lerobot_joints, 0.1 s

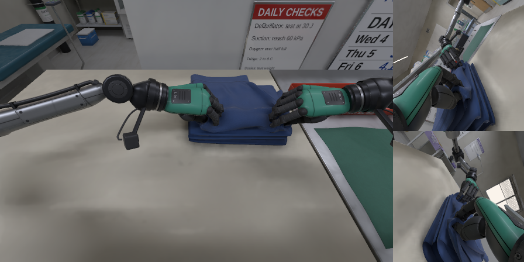R joints 67 83 -59 109 148 -58 -101, 473 -213 72, 30 46 -83, -16 89 44, 0, tips 17 45 122, 22 60 127, 5 59 126, -12 51 122, -28 53 109. L joints 85 51 -78 116 106 -31 -54, 479 -34 73, 32 -45 -83, 15 89 -42, 0, tips 14 -47 121, 23 -60 126, 3 -59 126, -12 -51 122, -27 -53 109. Torso joints 159. Base. Head 0 36. Camera 189 0 374, 65 0 -76, 0 -100 0
{"right_j1.pos": 66.7, "right_j2.pos": 82.6, "right_j3.pos": -59.1, "right_j4.pos": 108.6, "right_j5.pos": 148.1, "right_j6.pos": -57.5, "right_j7.pos": -100.7, "right_grip.pos": 0, "right_thumb_x.pos": 16.8, "right_thumb_y.pos": 44.9, "right_thumb_z.pos": 122.1, "right_index_x.pos": 21.9, "right_index_y.pos": 60.3, "right_index_z.pos": 126.7, "right_middle_x.pos": 5.0, "right_middle_y.pos": 58.8, "right_middle_z.pos": 126.0, "right_ring_x.pos": -12.2, "right_ring_y.pos": 51.1, "right_ring_z.pos": 122.3, "right_little_x.pos": -27.9, "right_little_y.pos": 52.6, "right_little_z.pos": 109.3, "left_j1.pos": 85.0, "left_j2.pos": 50.7, "left_j3.pos": -77.9, "left_j4.pos": 116.4, "left_j5.pos": 106.2, "left_j6.pos": -31.0, "left_j7.pos": -53.6, "left_grip.pos": 0, "left_thumb_x.pos": 13.9, "left_thumb_y.pos": -46.8, "left_thumb_z.pos": 121.4, "left_index_x.pos": 23.3, "left_index_y.pos": -59.5, "left_index_z.pos": 126.1, "left_middle_x.pos": 3.0, "left_middle_y.pos": -58.5, "left_middle_z.pos": 125.9, "left_ring_x.pos": -12.5, "left_ring_y.pos": -51.3, "left_ring_z.pos": 121.6, "left_little_x.pos": -27.4, "left_little_y.pos": -53.2, "left_little_z.pos": 109.3, "t1.pos": 158.9, "forward.pos": 0.0, "left.pos": 0.0, "turn_left.pos": 0.0, "pan.pos": 0.1, "tilt.pos": 36.1}

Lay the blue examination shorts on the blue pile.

{"right_j1.pos": 66.6, "right_j2.pos": 82.8, "right_j3.pos": -59.1, "right_j4.pos": 108.6, "right_j5.pos": 148.2, "right_j6.pos": -57.6, "right_j7.pos": -100.7, "right_grip.pos": 0, "right_thumb_x.pos": 18.8, "right_thumb_y.pos": 69.9, "right_thumb_z.pos": 109.1, "right_index_x.pos": 19.9, "right_index_y.pos": 37.3, "right_index_z.pos": 117.7, "right_middle_x.pos": 5.0, "right_middle_y.pos": 46.8, "right_middle_z.pos": 121.1, "right_ring_x.pos": -12.1, "right_ring_y.pos": 50.2, "right_ring_z.pos": 121.9, "right_little_x.pos": -27.9, "right_little_y.pos": 53.6, "right_little_z.pos": 109.3, "left_j1.pos": 85.1, "left_j2.pos": 50.7, "left_j3.pos": -77.9, "left_j4.pos": 116.2, "left_j5.pos": 106.4, "left_j6.pos": -31.6, "left_j7.pos": -53.3, "left_grip.pos": 0, "left_thumb_x.pos": 18.9, "left_thumb_y.pos": -69.8, "left_thumb_z.pos": 109.4, "left_index_x.pos": 20.3, "left_index_y.pos": -38.6, "left_index_z.pos": 118.1, "left_middle_x.pos": 5.0, "left_middle_y.pos": -47.6, "left_middle_z.pos": 120.9, "left_ring_x.pos": -12.5, "left_ring_y.pos": -51.6, "left_ring_z.pos": 121.1, "left_little_x.pos": -27.4, "left_little_y.pos": -54.2, "left_little_z.pos": 109.3, "t1.pos": 158.8, "forward.pos": 0.1, "left.pos": -0.2, "turn_left.pos": 0.0, "pan.pos": 0.0, "tilt.pos": 36.1}
